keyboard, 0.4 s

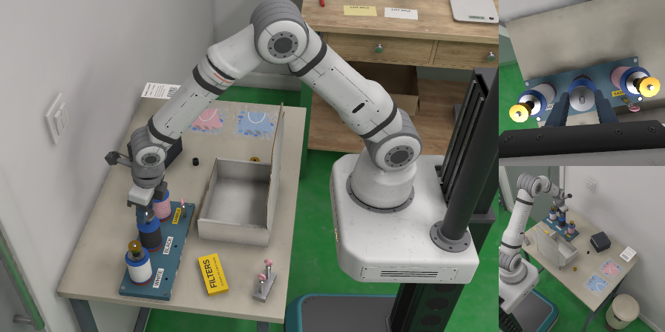R -250 1043 918, -16 99 5, 26 0 97, 38. Base. Camera 1182, 0 70 72, 100 0 0

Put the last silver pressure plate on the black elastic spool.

> d1 f25 z12
